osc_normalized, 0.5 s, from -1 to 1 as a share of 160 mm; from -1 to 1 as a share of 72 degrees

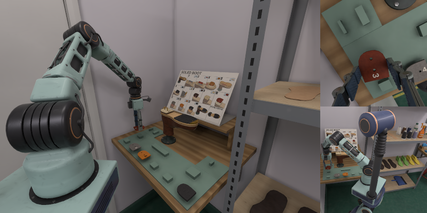R 586 -38 878, 1 -1 -100, -85 -53 -1, 59. Base. Camera -234 -275 1284, 94 11 -32, 10 -99 -4

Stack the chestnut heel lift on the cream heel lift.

[-0.009, -0.208, 0.589, -0.002, 0.001, 0.475, 0.27, 0.000, 0.000, 0.000]
